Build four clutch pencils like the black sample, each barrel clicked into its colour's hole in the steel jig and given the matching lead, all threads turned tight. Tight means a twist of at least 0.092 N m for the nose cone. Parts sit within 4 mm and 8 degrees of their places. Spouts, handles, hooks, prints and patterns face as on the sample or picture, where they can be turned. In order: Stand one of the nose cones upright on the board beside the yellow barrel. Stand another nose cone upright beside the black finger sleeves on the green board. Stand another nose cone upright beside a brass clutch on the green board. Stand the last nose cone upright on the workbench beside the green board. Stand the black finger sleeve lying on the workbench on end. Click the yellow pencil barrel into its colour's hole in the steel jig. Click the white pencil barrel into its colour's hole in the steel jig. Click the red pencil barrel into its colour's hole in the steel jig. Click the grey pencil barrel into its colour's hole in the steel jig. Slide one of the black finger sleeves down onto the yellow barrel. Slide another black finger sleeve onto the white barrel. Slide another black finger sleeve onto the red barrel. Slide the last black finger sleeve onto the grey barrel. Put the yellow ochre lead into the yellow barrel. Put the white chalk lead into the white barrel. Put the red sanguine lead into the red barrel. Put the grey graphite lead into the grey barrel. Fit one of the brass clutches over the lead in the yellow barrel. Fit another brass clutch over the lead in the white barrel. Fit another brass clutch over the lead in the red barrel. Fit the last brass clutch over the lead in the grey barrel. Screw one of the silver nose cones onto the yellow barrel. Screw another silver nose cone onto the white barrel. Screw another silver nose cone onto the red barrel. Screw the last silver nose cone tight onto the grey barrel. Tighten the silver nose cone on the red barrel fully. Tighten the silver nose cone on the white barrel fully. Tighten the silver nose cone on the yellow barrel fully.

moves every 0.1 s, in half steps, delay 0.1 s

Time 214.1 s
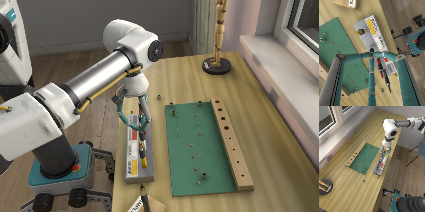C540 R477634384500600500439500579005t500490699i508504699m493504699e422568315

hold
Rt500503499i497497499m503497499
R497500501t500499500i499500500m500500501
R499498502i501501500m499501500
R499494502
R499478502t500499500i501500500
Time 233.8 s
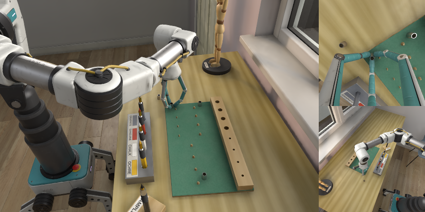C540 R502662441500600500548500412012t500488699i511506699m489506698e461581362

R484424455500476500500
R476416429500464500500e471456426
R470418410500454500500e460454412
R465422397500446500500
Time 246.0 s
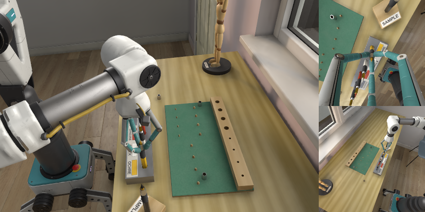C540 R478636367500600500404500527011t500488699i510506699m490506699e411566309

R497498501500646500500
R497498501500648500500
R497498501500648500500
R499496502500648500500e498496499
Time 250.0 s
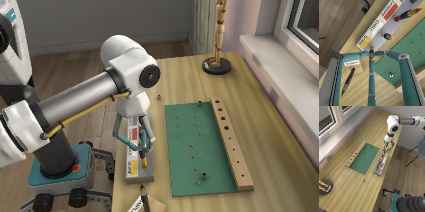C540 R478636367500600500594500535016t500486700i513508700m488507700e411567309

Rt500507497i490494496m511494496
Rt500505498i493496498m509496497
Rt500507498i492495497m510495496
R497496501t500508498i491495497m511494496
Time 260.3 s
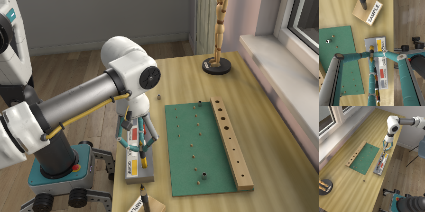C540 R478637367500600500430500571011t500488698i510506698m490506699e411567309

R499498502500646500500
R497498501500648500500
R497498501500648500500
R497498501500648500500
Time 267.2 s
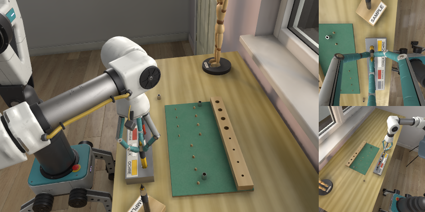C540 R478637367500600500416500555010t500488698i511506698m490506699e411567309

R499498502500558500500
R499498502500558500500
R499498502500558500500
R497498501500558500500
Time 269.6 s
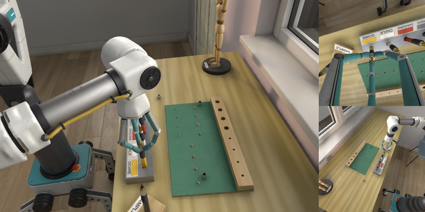C540 R478637367500600500566500575010t500488698i511506698m490506699e411567309

R499496502t500506498i490495496m510494496
R499496502500498500500t500499500i500500501m500500501
R499496502500492500500i501500500m499500500
R497496501498480499500t500499500i501501500m499501500
R497496501498446499500t500498500i501501499m498501499
R496498503500408500500t500497500i502502500m498502500
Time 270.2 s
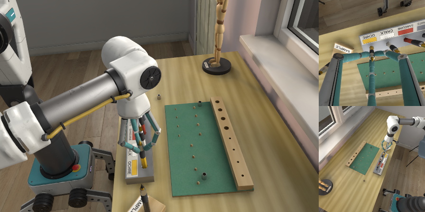C540 R478637366500600500561500580015t500486698i513507699m488507699e411567309

R496498503500382500500t500497500i503502500m497502500e496494498
R497498501500370500500m497502500
R499496502500366500500t500498500i502501500m497502500
R499496502500364500500t500498501m499500500
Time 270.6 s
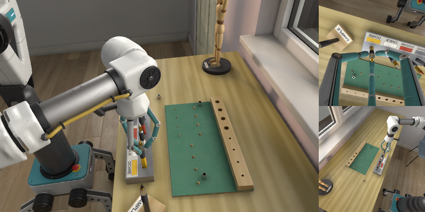C540 R478637367500600500501500600022t500483698i516509699m485509699e411566309

R499498502500362500500t500502500i495497499m506496499
R499498502500362500500t500500501i499500501m500499501
R497498501500362500500t500503499i496497499m504498499
R496496503500370500500t500501501i500500501m500500501
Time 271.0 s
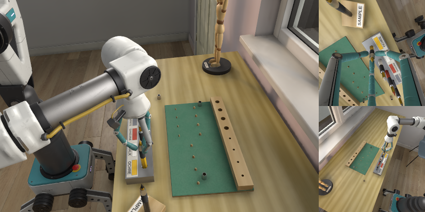C540 R478637367500600500430500572019t500483699i514508699m487507699e411567309

R496496503500406500500t500504500i497498500m503499500
Rt500503501
Rt500502499i496498499m504498499
Rt500506497i491495496m510495496
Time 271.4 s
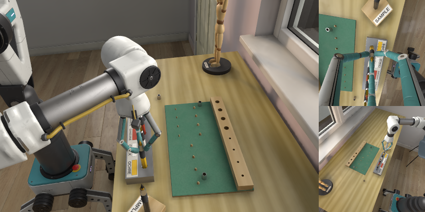C540 R478637367500600500404500529015t500486700i512507699m488507699e411567309

Rt500512495i484491493m516491493
R499498502t500513495i482490492m518490492
Ri483490493
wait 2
R497496501500518500500t500512496i482489492m518489492
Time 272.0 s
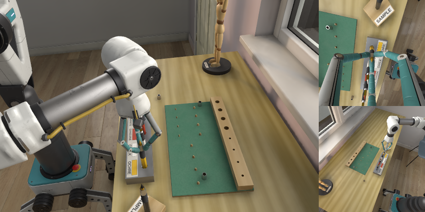C540 R478637367500600500404500528011t500488698i511506698m490506698e411567309

R497496501500536500500
R497496501500552500500e496494498
R497496501498556499500
R499496502498558499500t500513496i480491492
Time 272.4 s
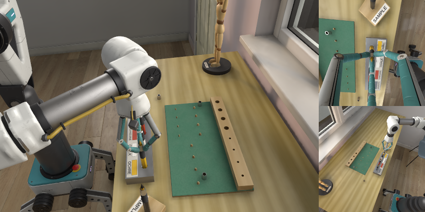C540 R478637367499600500412500547011t500488698i511505698m490506698e411567309

R499498502499558497500
R499496502501558498500
R496496503501558498500m517487492
R496496503500558500500
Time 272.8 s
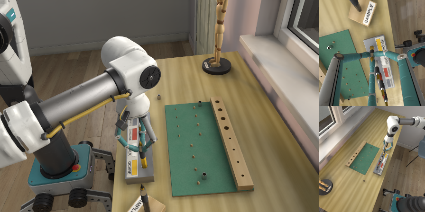C540 R478637366500600500431500573011t500488698i511505698m491507698e411567309

R498498504500558500500
R499498502500546500500
R499498502500534500500i479493492m516486492
R497496501500488500500
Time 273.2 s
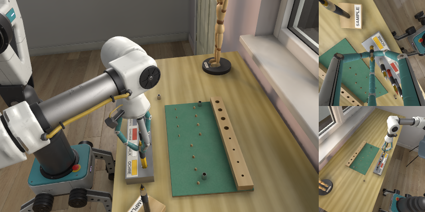C540 R478637367500600500456500590011t500488698i512504698m491506698e411567309

Ri477494492
hold
hold
hold
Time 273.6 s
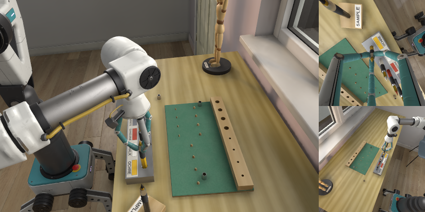C540 R478637367500600500450500586011t500488698i512505699m490505698e411567309

Rt500507498i487496496m510493496
Rt500501500i499499500m501499500
Rt500499500i501500500m499501500
Rt500498500i501501500m499501500
Ri501501499m498501499
Rt500498500i502502500m498501500
Rt500497500i503502500m497501500
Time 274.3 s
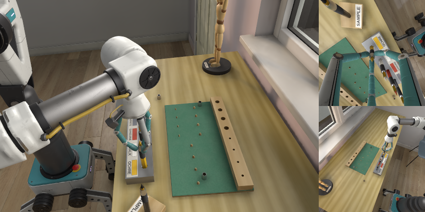C540 R478637366500600500449500586017t500486698i514507699m487507698e411567309

Rt500497500i503502500m496502500
Rt500497500i502502500m496502500
Rt500497501m497502501
hold
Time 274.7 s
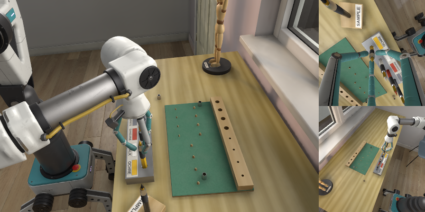C540 R478637366500600500449500586026t500480699i517509699m482510700e411567309

Rt500498501i501501501
R498490504t500498500i502502500m499501500
R498474504
R499452502500498500500
R502426501500494500500
R516426499500476500500
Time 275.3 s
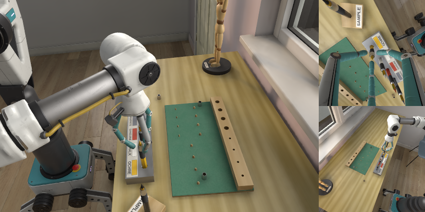C540 R478632367500600500449500586030t500479699i519511699m481510700e411566309

R540450495500446500500
R563488488498418499500
R578522484498402499500
R583544484498396499500e544508523
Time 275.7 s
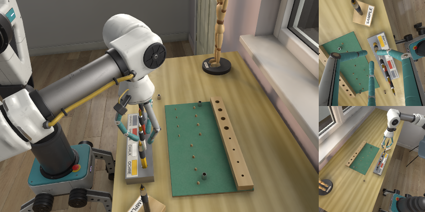C540 R486625365500600500425500566030t500479699i519511699m481510700e417566312

R583558484500394500500
R583564484498394499500
R583570484498394499500
R583572484499392497500
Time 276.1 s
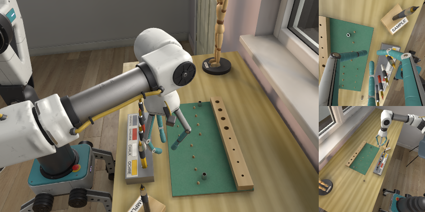C540 R500635362499600500401499513030t500479699i519511699m481510700e425568317

R583572484501392498500
R581572483501394498500
R578568486499398497500
R570562489499410497500
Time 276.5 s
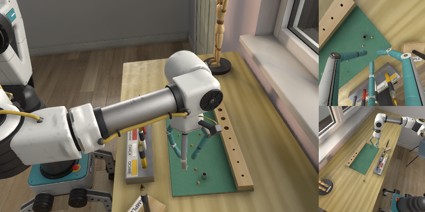C540 R514648359499600500411499454030t500479699i519511699m481510700e434573323

R555548491499428497500
R537532493499450497500
R520514496499472497500
hold
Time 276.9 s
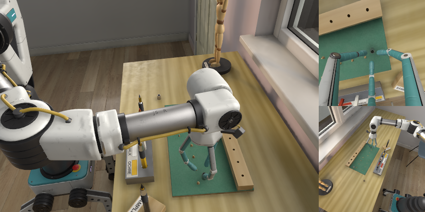C540 R523656358500600500436500423030t500479699i519511699m481510700e439575328

hold
hold
hold
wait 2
R496496503
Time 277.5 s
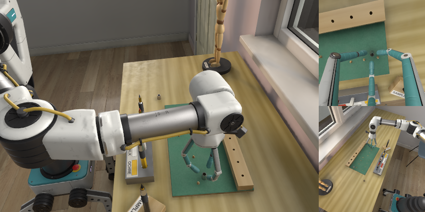C540 R523656357500600500438500421030t500479699i519511699m481510700e439575328

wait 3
R497508501t500504500i497498500m504498500
R497522501i494497500m505498500
R496532503t500504500i492495500
R498532504t500504500i497498500m505498500
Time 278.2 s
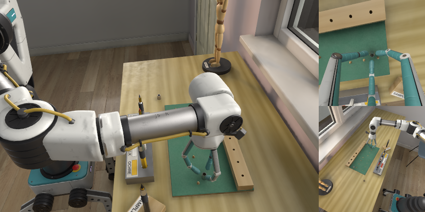C540 R523659357500600500438500422020t500482699i514508699m486508700e439576328

R498520504t500504500i497498500m504498500
R497510501t500504500m503498500
R497502501t500503499i495497499m504497498
Rt500506497i490494496m509494496
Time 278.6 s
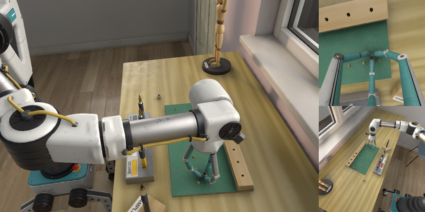C540 R523662358500600500438500421014t500486699i512507699m489507700e439578329

Rt500507497i488493495m511493495
Ri489494496m510494496
Rt500507498
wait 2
R496480503500496500500
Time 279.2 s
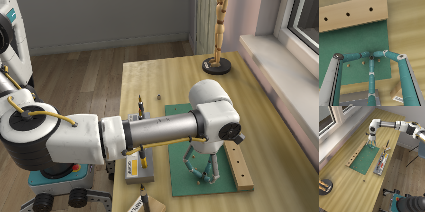C540 R523662358500600500438500421012t500487698i511505699m490506699e439578329

R491460505500488500500
R478434514500464500500e489472486
R460418523500438500500
R445416531500414500500
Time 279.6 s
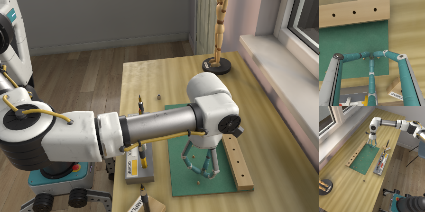C540 R521654359501600500452500412012t500487698i511505699m490506699e437574326

R436424536500398500500
R433434539499390502500
R430440540499388502500
R429444542499386502500
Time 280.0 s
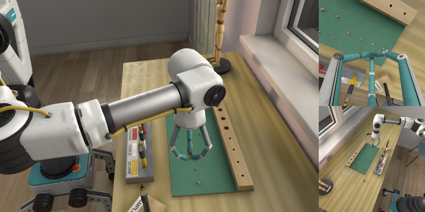C540 R510643365501600500509499400012t500487698i511505699m490506699e432570321

R429448542501386503500
R429452542501386503500
R430454540501386503500e475484482
R430456540500386500500e478484485
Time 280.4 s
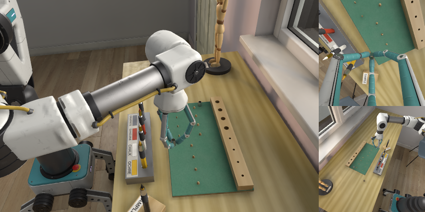C540 R499635371500600500568500427012t500487698i511505699m490506699e428568318

R432456541500386500500e478484485
R429458542499386502500
R432458541499386502500
R432462541499388502500
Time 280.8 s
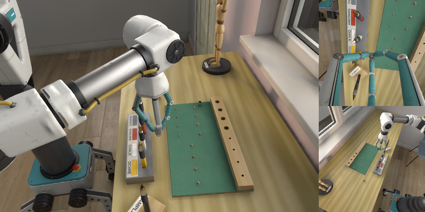C540 R488628378501600500599499483012t500487698i511505699m490506699e425565316

R435466538499394502500
R445476531500412500500
R458486522500432500500
R473494514501460503500
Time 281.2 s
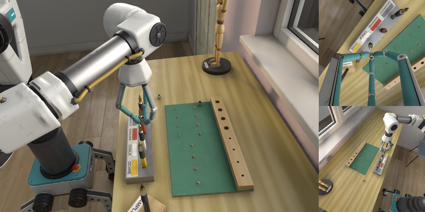C540 R479624383501600500594499535012t500487698i511505699m490506699e423565315

R487496509501480503500
hold
hold
hold
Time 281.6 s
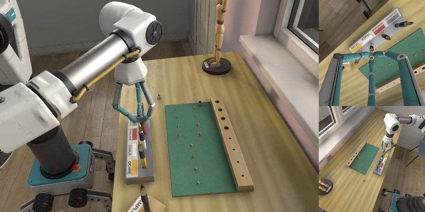C540 R477624384500600500590500544012t500487698i511505699m490506699e423565315

Ri488495496
R497500501
R496504503
R496512503
R496518503
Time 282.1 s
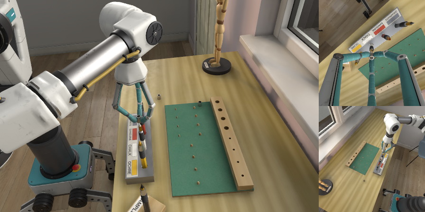C540 R477625384500600500590500543012t500487698i510506699m489506699e423565315

R496524503
R498530504i489494495
R498534504
R499536502
